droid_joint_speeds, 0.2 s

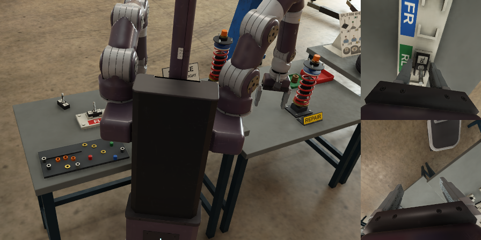R joints 40 19 17 130 0 14 -40, 270 -366 228, 0 0 -100, 0 100 0, 94. L joints -1 53 34 78 1 15 -59, 450 180 39, -1 0 -100, 86 52 -1, 44. Torso joints 885. Base. Camera -939 -15 1013, 80 -1 -60, 6 -99 9

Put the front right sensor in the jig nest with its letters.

[0.00, 0.00, 0.00, 0.00, 0.00, 0.00, -0.01, 0.00, 0.00, -0.19, 0.00, 0.13, -0.01, 0.05, 0.01, 0.53, 0.000, 0.000, 0.000, 0.00]
